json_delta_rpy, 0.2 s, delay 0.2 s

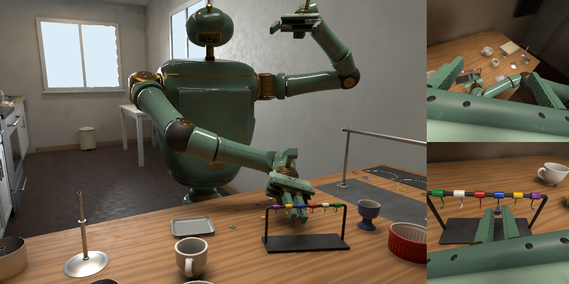R 640 -19 64, 88 -38 -28, -30 -91 29, 15. L 376 140 498, 60 -72 -34, -75 -66 6, 110. Camera 1128 -429 366, -90 38 -22, 39 92 0

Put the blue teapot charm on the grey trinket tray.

{"right": {"position": {"x": -1.9, "y": 0.7, "z": 0.9}, "grip": 0.10}}
